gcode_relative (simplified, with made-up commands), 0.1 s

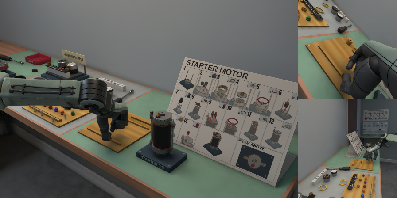R 536 184 29, 1 10 -100, 18 98 10, 5, tips 23 39 129, 24 74 131, 8 52 89, -13 48 80. Base. Camera 764 -689 580, -10 90 -42, 99 11 -1

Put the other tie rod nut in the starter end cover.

G91 G1 X0.2 Y0.1 Z-6.1 A0.0 B0.0 C0.0 S4.9
